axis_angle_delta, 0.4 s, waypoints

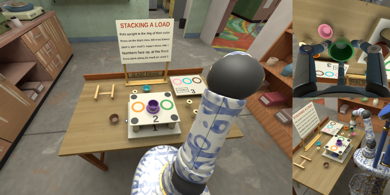R 397 -264 179, 1 -1 -100, 35 94 0, 57, tips 0 -36 146, 32 18 146, -32 18 146. Base. Head -6 49. Camera 18 143 738, 66 -7 -75, -10 -99 0

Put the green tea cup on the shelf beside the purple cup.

position: 3.7 13.9 4.4; rotation: 0.08 0.02 1.00 5.3; gripper: 4.2; thumb: 0.0 1.1 -0.3; index: -1.5 -0.8 -0.4; middle: 1.5 -0.8 -0.4
base: 0.0 0.0 0.0
